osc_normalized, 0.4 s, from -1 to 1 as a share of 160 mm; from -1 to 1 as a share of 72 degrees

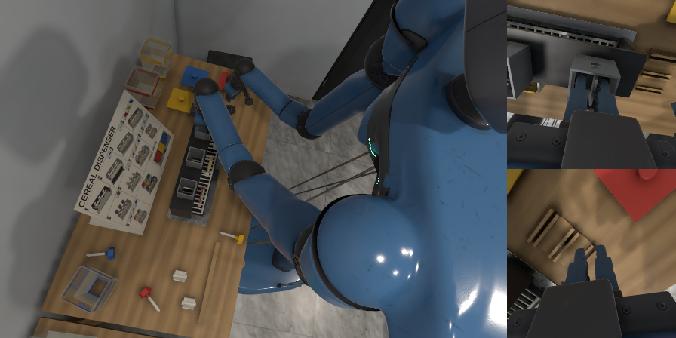R 462 -382 90, 16 -7 -98, -39 -92 0, 14. L 475 -160 173, 0 2 -100, 23 -97 -2, 15. Base. Camera 249 336 1179, -1 -39 -92, -90 -40 18

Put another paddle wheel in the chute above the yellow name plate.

[0.000, 0.000, 0.000, 0.000, 0.000, 0.000, 0.70, -0.015, 0.030, 0.228, -0.004, 0.001, 0.000, 0.67, 0.000, 0.000, 0.000]
